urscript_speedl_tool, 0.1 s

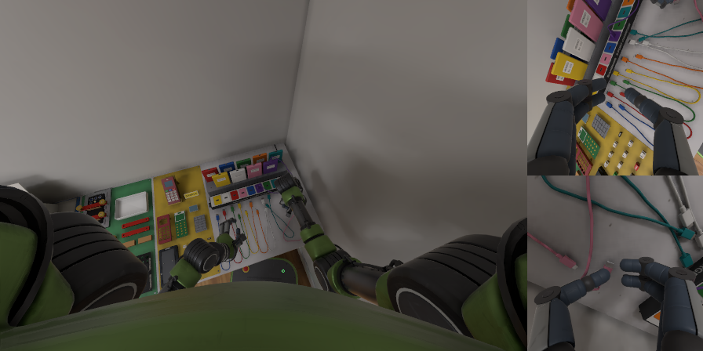R 136 921 310, -8 100 4, -90 -9 43, 13, tips 0 -15 129, 12 14 131, -12 15 130. L -115 780 182, 10 66 75, 52 60 -61, 26, tips 0 22 145, 12 -21 147, -12 -21 146. Base. Head 3 62. Camera 953, 0 88 47, 100 0 0

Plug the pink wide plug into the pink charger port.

speedl(in_tool([-0.020, -0.013, 0.014, 0.08, -0.09, 0.64]), a=5) # right
rq_move(229) # right
set_thumb([0.000, 0.000, 0.000]) # right
set_index([0.000, 0.000, 0.000]) # right
set_middle([0.000, 0.000, 0.000]) # right
speedl(in_tool([0.000, 0.000, 0.000, 0.00, 0.00, 0.00]), a=5) # left
rq_move(202) # left
set_thumb([0.000, 0.000, 0.000]) # left
set_index([0.000, 0.000, 0.000]) # left
set_middle([0.000, 0.000, 0.000]) # left
set_base([0.000, 0.000, 0.00])
set_head([0.00, 0.00])
